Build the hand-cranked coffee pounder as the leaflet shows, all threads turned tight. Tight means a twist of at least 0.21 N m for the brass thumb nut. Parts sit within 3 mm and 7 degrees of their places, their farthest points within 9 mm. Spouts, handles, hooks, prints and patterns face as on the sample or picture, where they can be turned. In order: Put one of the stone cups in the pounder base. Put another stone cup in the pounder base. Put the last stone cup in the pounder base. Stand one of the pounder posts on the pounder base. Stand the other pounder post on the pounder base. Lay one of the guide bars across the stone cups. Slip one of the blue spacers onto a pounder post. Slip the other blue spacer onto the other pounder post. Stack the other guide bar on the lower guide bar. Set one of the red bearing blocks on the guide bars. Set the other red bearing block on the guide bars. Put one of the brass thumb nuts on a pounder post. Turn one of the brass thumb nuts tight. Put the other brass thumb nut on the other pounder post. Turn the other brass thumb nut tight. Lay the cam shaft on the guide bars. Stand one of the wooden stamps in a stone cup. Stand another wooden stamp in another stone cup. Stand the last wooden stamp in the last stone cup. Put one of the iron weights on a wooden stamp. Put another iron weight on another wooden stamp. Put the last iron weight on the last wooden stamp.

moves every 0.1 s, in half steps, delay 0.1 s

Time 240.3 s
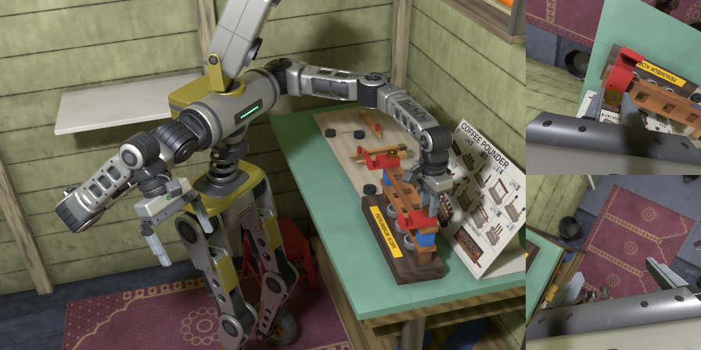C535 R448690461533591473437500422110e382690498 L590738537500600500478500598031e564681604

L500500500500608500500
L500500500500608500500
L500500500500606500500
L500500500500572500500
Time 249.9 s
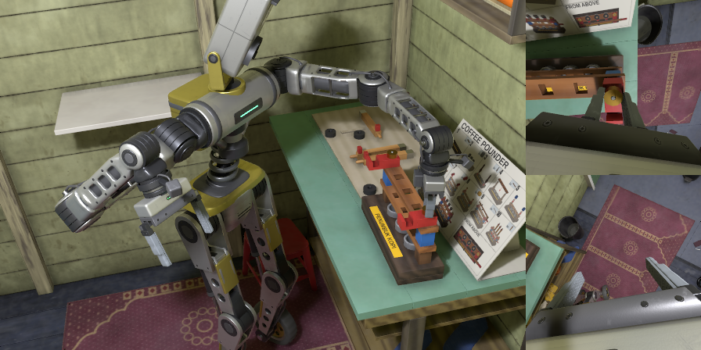C535 R448690461533591473437500422110e382690498 L590738537500600499476499403031e564680604

L500500500500608500500
L500500500500608500500
L500500500500608500500
L500500500500608500500
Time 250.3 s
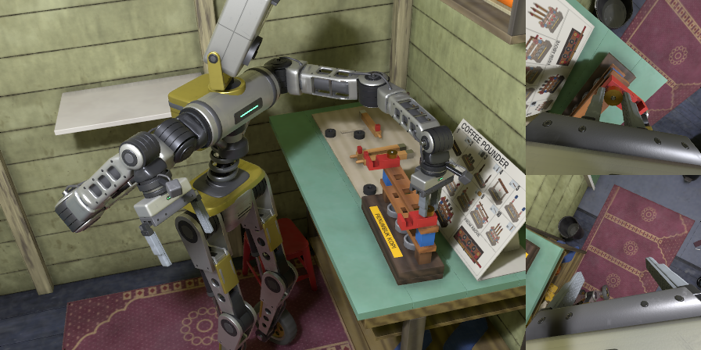C535 R448690461533591473437500422110e382690498 L590738537500600500413500451031e564681604

L500500500500608500500
L500500500500608500500
L500500500500608500500
L500500500500608500500
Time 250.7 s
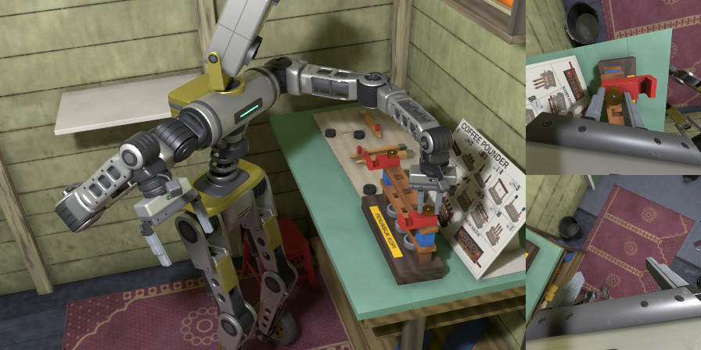C535 R448690461533591473437500422110e382690498 L590738537500600500405500531031e564681604

L500500500500610500500
L500500500500610500500
L500500500501608502500
L500500500501608502500
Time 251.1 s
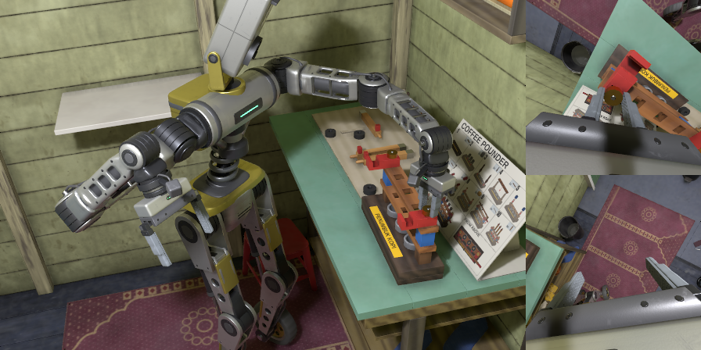C535 R448690461533591473437500422110e382690498 L590738537500600500459500591031e564681604

L500500500500608500500
L500500500500608500500
L500500500500608500500
L500500500500606500500
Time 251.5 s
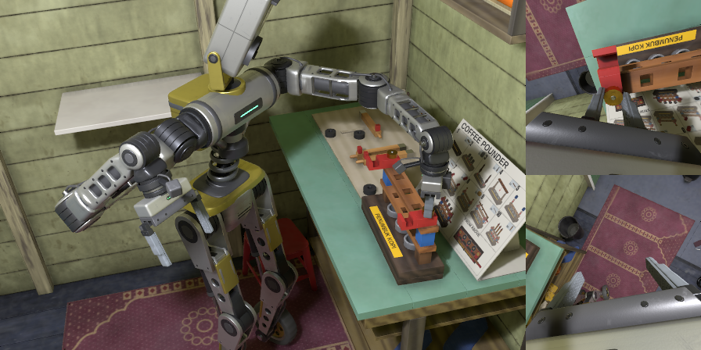C535 R448690461533591473437500422110e382690498 L590738537500600500538500592031e564682604

L500500500500572500500
L500500500500528500500
hold
hold
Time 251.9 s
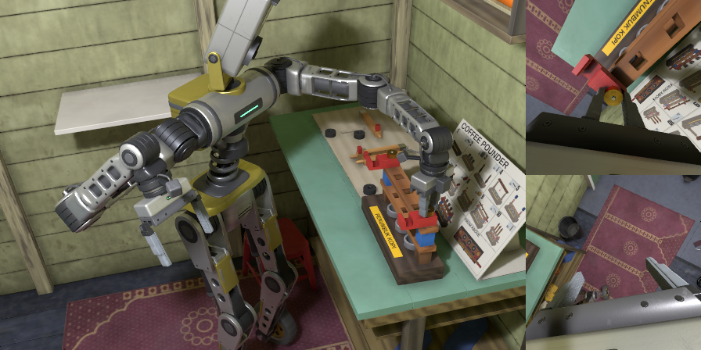C535 R448690461533591473437500422110e382690498 L590738537500600500580500560031e564682604

L500500500500500500510
L500500500500500500508
hold
hold
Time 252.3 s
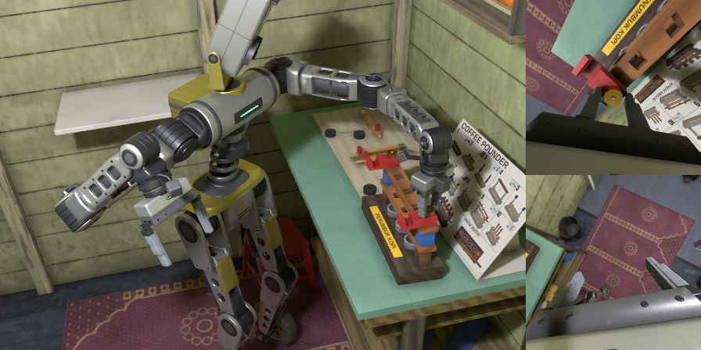C535 R448690461533591473437500422110e382690498 L590738537500600500580500560039e564682604

L500500500500482500500
L500500500500440500500
L500500500500406500500
L500500500500394500500
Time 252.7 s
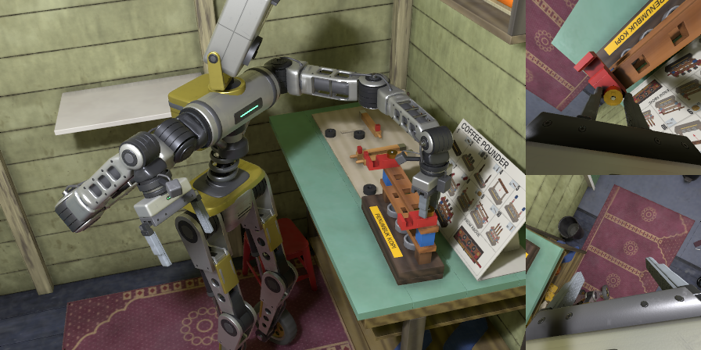C535 R448690461533591473437500422110e382690498 L591738537500600500566500575039e564682604

L500500500500392500500
L500500500500392500500
L500500500500392500500
L500500500500392500500
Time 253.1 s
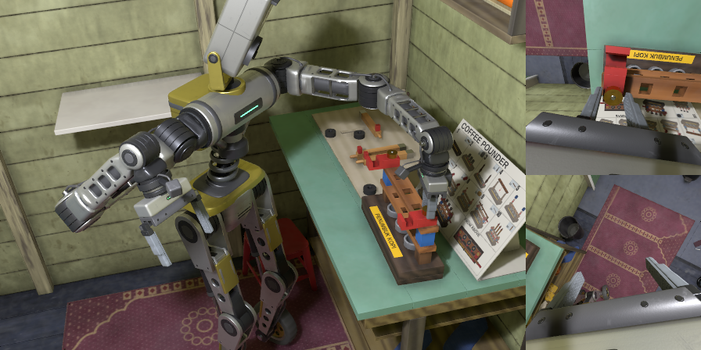C535 R448690461533591473437500422110e382690498 L591738537500600500490500600039e564682604

L500500500500392500500
L500500500500392500500
L500500500500392500500
L500500500500392500500
